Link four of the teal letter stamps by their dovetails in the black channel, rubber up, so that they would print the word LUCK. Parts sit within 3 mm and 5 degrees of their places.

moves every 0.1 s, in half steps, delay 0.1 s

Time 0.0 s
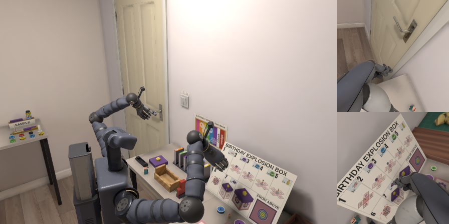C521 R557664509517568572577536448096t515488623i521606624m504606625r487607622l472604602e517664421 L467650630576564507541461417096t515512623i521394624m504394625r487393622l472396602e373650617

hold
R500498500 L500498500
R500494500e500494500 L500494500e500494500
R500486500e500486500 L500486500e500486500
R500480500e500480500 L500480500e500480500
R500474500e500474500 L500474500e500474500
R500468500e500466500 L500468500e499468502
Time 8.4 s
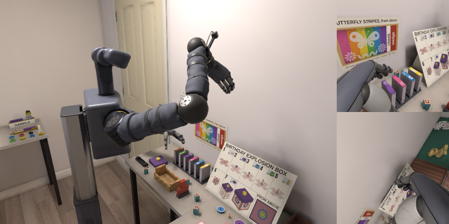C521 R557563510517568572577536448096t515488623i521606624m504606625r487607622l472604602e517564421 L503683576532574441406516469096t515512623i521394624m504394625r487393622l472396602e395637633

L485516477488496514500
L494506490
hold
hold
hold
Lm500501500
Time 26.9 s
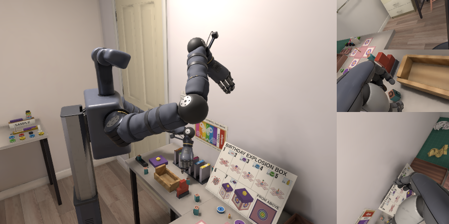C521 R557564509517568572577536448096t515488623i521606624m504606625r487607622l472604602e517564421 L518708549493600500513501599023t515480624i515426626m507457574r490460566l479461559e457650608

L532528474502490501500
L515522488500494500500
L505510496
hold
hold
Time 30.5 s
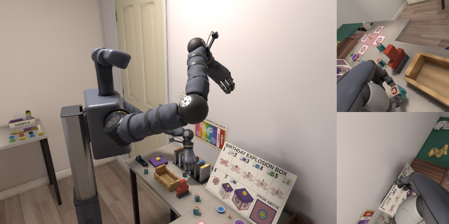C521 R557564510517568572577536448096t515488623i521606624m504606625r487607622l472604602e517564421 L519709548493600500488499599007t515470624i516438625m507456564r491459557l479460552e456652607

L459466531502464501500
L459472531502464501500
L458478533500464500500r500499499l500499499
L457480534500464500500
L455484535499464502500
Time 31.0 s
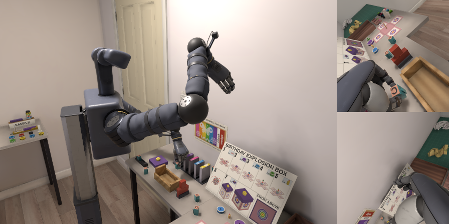C521 R557564509517568572577536448096t515488623i521606624m504606625r487607622l472604602e517564421 L508701557494600499455498589008t515470624i516438625m507455563r490458556l478458551e438648622

L455488535499464502500
L456490538499464502500
L456492538499464502500
L454496537500462500500
L454498537500462500500
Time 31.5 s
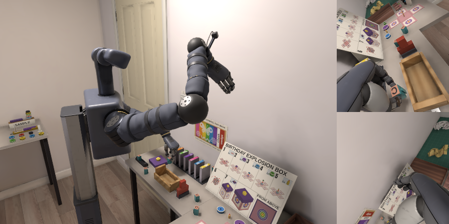C521 R557564510517568572577536448096t515488623i521606624m504606625r487607622l472604602e517564421 L495698567494600496427498568008t515470624i516438625m507455563r490458556l478458551e419643631

L454498537499464502500
L454500537499464502500
L452504536500464500500
L454504537500464500500
L454506537500464500500
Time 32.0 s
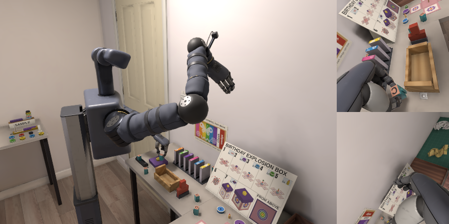C521 R557564510517568572577536448096t515488623i521606624m504606625r487607622l472604602e517564421 L482698577496600493408499539008t515470624i516438625m507455563r490458556l478458551e400635636

L454508537500464500500
L454508537497462501500
L454508537497462501500
L454510537500462500500
L453510534500464500500
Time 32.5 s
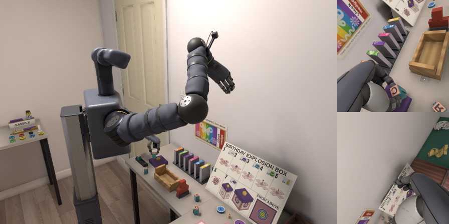C521 R557564510517568572577536448096t515488623i521606624m504606625r487607622l472604602e517564421 L470700587498600491400499506008t515470624i516438625m507455563r490458556l478458551e387623637

L455510535500464500500
L455510535500462500500
L455512535500462500500
L457512536500464500500
L457514534500464500500
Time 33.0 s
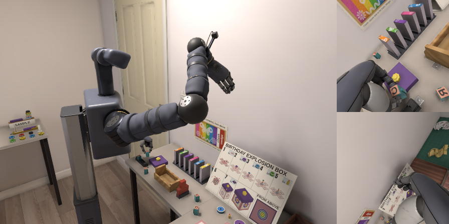C521 R557564510517568572577536448096t515488623i521606624m504606625r487607622l472604602e517564421 L456703597502600491405499468008t515470624i516438625m507455563r490458556l478458551e382610639

L457514534500464500500
L459516531500466500500
L465518525500470500500
L475522518499478502500
L482524513499486502500
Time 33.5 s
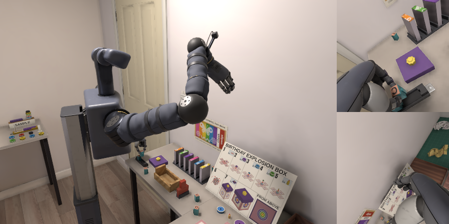C521 R557564510517568572577536448096t515488623i521606624m504606625r487607622l472604602e517564421 L447707604505599491417499444008t515470624i516438625m507455563r490458556l478458551e382607639

L490516506502492501500
L497506501
hold
Lt503483494i502516494r500499500
hold
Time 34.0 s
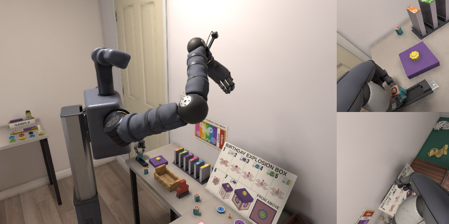C521 R557564510517568572577536448096t515488623i521606624m504606625r487607622l472604602e517564421 L445710606505600492420499440008t515470624i516438625m507455563r490458556l478458551e380610638

L498502504
L497506505498500499500
L496510503
L497510501
L500510500
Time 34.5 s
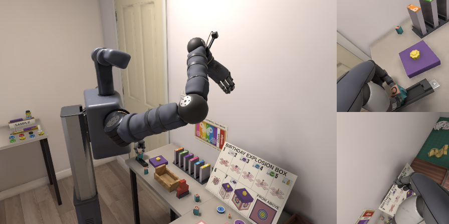C521 R557564510517568572577536448096t515488623i521606624m504606625r487607622l472604602e517564421 L445712606505599491420499440008t516469624i515438625m507455563r490457556l478458551e380610638

L500510500
L500512500
L500514500
L499518502
L497520501
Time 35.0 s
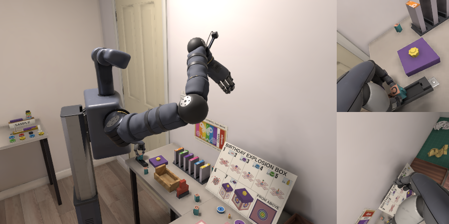C521 R557564510517568572577536448096t515488623i521606624m504606625r487607622l472604602e517564421 L445715606505599491420499440008t516469624i515438625m507455563r490457556l478458551e379613637

L497518501
L499514502t501484495
L499512502
L498512504
L498510504
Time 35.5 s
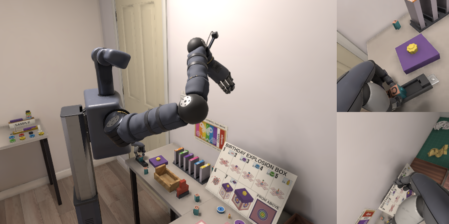C521 R557564509517568572577536448096t515488623i521606624m504606625r487607622l472604602e517564421 L445719607505599491420499440008t516470624i515438625m507455563r490457556l478458551e377617635

L498506504
L498504504500500500500
hold
hold
L499502502t500492498i501508498
L500498500500500500500t500499500i500500501
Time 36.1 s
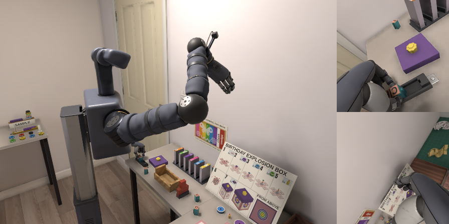C521 R557564509517568572577536448096t515488623i521606624m504606625r487607622l472604602e517564421 L445720607506599491420499440008t516470624i515438625m507455563r490457556l478458551e376618635

Lt500501500i500498500
Lt500503500i500498500
Lt500504500i500497499
Lt500508500i500492500m500500502r500501502l500501501
Li500491500m500503504r500500504l501503503
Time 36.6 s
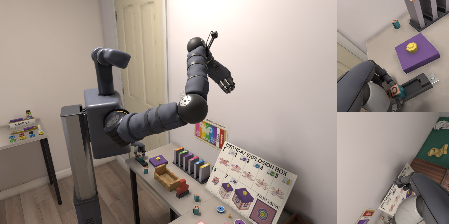C521 R557564510517568572577536448096t515488623i521606624m504606625r487607622l472604602e517564421 L445720607506599491420499440016t516475624i515433625m507455563r490457556l478458551e377618635

Lm500502508r500501505l500501504
Lt500502500m500501507r500503505l500501503
Lt499501500m499499506r500503504l501501506
L505490496t499500500i500501500m499499504r500501504
L511470488498502499500
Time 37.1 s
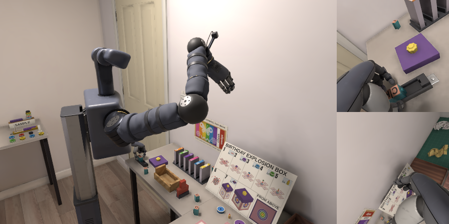C521 R557563510517568572577536448096t515488623i521606624m504606625r487607622l472604602e517564421 L445720607506599491420499440023t515480624i515426625m506457572r490460563l479461557e377618635

L525456473498504499500r500500502
L545456451496506500500r500500502
L559462434494506499500r500500501e503552486
L565470426493508496500e505574478
L569474423493508496500
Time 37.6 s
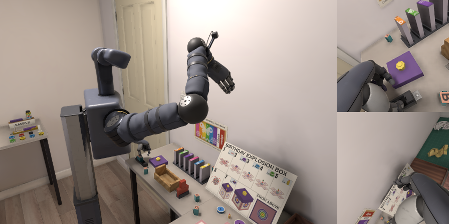C521 R557563510517568572577536448096t515488623i521606624m504606625r487607622l472604602e517564421 L456709594506599487417498444023t515480624i515427625m506457574r490460566l479461559e378621634

L567474422494508499500
L566476424494508499500
L569478423492508498500
L569478423492508498500e561586455
L568478425494508499500
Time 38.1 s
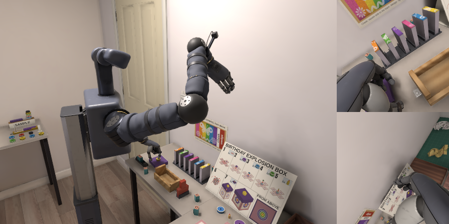C521 R557563510517568572577536448096t515488623i521606624m504606625r487607622l472604602e517564421 L474703573507598480413496450023t515480624i515427625m506457574r490460566l479461559e385647624

L568478425494508499500
L567478422492508498500
L569478423492508498500
L568480425494508499500e587542446
L568482425494508499500e587532446
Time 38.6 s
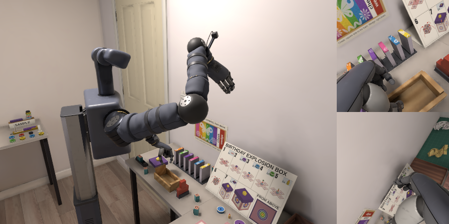C521 R557563510517568572577536448096t515488623i521606624m504606625r487607622l472604602e517564421 L493697552506596474410494458023t515480624i515427625m506457574r490460566l479461559e407666609

L569486423492508498500e583526444
L569488423492508498500
L568492425492508498500
L570498426492510498500
L571508424492510498500
